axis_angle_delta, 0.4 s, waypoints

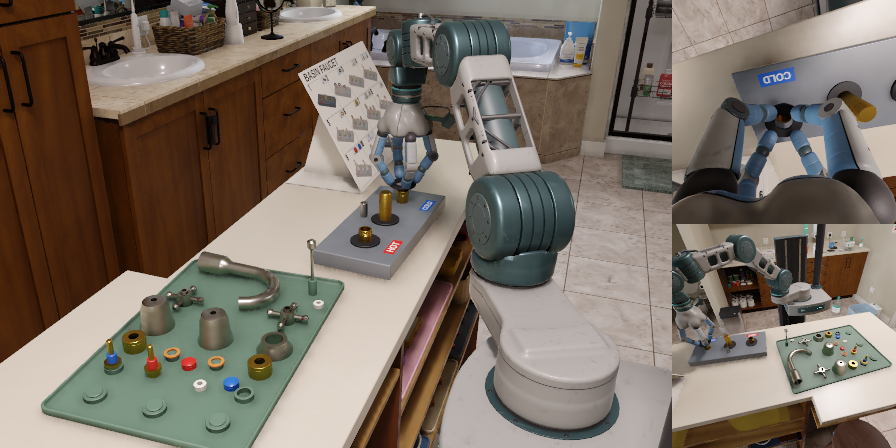R 395 -554 90, 0 0 -100, 88 48 0, 34, tips 0 -26 157, 26 0 157, 0 26 157, -27 0 157. Base. Camera 83 696 589, 31 -85 -43, -94 -34 -1

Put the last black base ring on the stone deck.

position: -0.1 0.1 -1.1; gripper: 1.9; thumb: 0.0 0.8 -0.3; index: -1.2 0.0 -0.5; middle: 0.0 -1.1 -0.5; ring: 1.1 0.0 -0.4
base: 0.0 0.0 0.0
